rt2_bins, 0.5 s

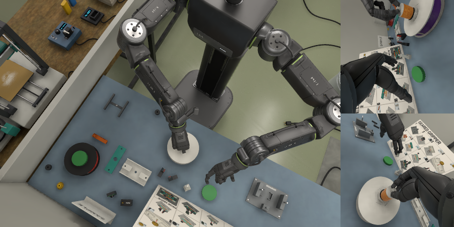R 526 157 114, -2 5 -100, 65 76 2, 5, tips 12 28 105, 20 46 105, 5 45 105, -9 36 47, -18 35 43. L 550 352 118, 46 38 -80, -63 78 0, 81, tips 13 11 103, 20 -89 104, 6 -90 105, -8 -33 56, -18 -33 50. Base. Camera 691 207 1027, -25 -18 -95, -61 79 1

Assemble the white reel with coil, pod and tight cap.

0 128 128 97 128 128 128 255 128 129 127 129 129 128 128 127 127 128 128 128 128 128 128 128 128 128 128 128 128 0 128 128 128 128 128 128 128 128 128 128 128 128 128 128 128 128 128 128
